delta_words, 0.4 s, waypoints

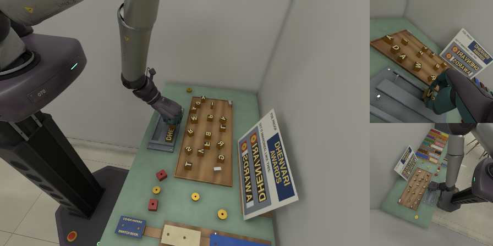R -44 553 515, 1 100 0, 99 -1 -17, 10, tips 15 29 124, 15 65 126, 7 44 65, -10 41 58, -21 41 52. Base. Camera 610, 1 73 68, 100 -1 0

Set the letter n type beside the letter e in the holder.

R down 20 near 2 tipaway 0 close 10t500508498i501493499m500500501r500500500l500500500 B499499500
